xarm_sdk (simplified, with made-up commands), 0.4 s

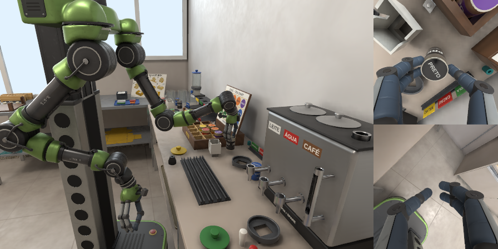R 175 -304 740, 14 -61 -78, -50 -72 48, 12, tips 0 -15 146, 12 14 147, -12 14 147. L 612 209 881, 0 0 -100, 61 79 0, 40, tips 0 28 145, 12 -28 146, -12 -29 147. Base. Camera 383 -919 1358, -2 94 -34, 100 2 0
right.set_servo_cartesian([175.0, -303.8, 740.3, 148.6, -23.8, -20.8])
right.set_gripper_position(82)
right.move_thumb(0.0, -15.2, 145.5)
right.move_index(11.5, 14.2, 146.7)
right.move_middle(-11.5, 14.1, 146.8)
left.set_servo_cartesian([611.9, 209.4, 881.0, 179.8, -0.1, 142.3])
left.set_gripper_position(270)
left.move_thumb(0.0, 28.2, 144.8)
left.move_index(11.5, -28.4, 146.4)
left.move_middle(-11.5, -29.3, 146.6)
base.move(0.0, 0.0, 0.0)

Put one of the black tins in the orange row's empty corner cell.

right.set_servo_cartesian([174.7, -303.8, 740.4, 148.6, -23.8, -20.9])
right.set_gripper_position(80)
right.move_thumb(0.0, -14.7, 145.0)
right.move_index(11.5, 13.5, 146.6)
right.move_middle(-11.5, 14.0, 146.9)
left.set_servo_cartesian([595.4, 259.0, 950.6, 179.7, -0.1, 146.2])
left.set_gripper_position(171)
left.move_thumb(0.0, 14.7, 141.2)
left.move_index(11.5, -16.7, 143.5)
left.move_middle(-11.5, -15.4, 143.6)
base.move(-0.2, 0.1, 0.0)
